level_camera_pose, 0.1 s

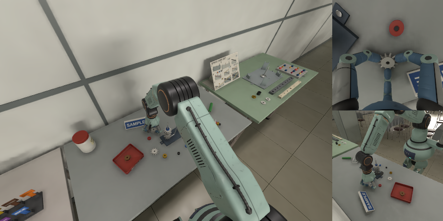R -85 754 531, 1 100 -1, -79 1 62, 35, tips 0 -25 132, 22 13 132, -22 13 132. Base. Camera 755, 0 73 69, 100 0 0
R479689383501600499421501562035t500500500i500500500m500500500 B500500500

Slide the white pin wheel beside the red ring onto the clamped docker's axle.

R479689383501600499421501562020t500504498i494496497m506496497
